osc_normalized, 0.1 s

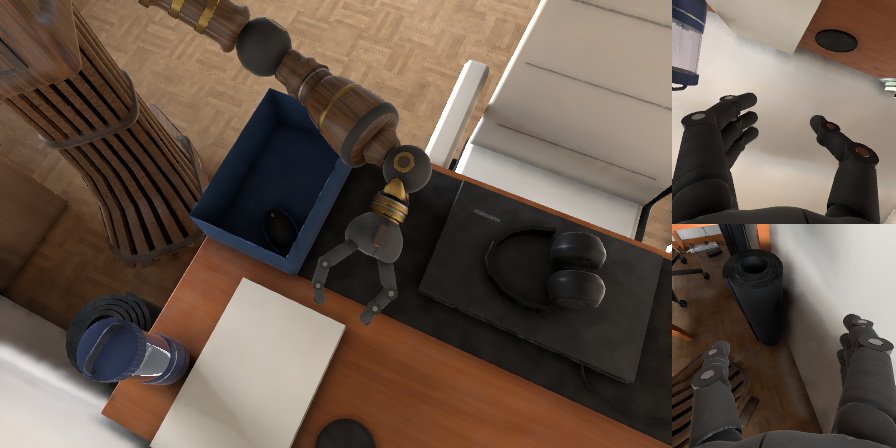R 256 -277 -3, 71 32 -63, 47 -88 9, 126, tips 0 -75 145, 23 74 147, 0 74 147, -23 74 147. L 686 462 188, 66 -70 -25, 66 71 -25, 62, tips 0 40 145, 23 -39 146, 0 -39 146, -23 -38 147. Camera 827 432 891, -36 8 -93, 34 94 -5

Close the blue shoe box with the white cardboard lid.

[0.000, 0.000, 0.000, 0.000, 0.000, 0.000, -1.00, 0.000, 0.000, 0.000, 0.000, 0.000, 0.000, 0.000, 0.000, 0.000, 0.000, 0.000, 0.000, 0.012, -0.007, -0.021, 0.130, -0.036, -0.096, 0.01, 0.000, 0.000, 0.000, 0.000, 0.000, 0.000, 0.000, 0.000, 0.000, 0.000, 0.000, 0.000]
